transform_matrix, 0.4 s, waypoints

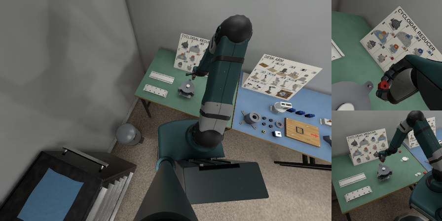R 582 -103 158, 0 -1 -100, 98 -21 0, 18, tips 16 29 124, 21 62 125, 4 62 125. Base. Camera -4 170 926, 36 -2 -93, -7 -100 0
matrix: 0.214 0.977 -0.004 0.582 0.977 -0.214 -0.005 -0.103 -0.006 -0.003 -1.000 0.158; gripper: 0.018; thumb: 0.016 0.029 0.124; index: 0.021 0.062 0.125; middle: 0.004 0.062 0.125
base: 0.000 0.000 0.000

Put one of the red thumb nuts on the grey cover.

matrix: 0.205 0.979 0.002 0.587 0.979 -0.205 -0.003 -0.095 -0.003 0.003 -1.000 0.151; gripper: 0.004; thumb: 0.016 0.039 0.122; index: 0.020 0.057 0.123; middle: 0.004 0.058 0.124
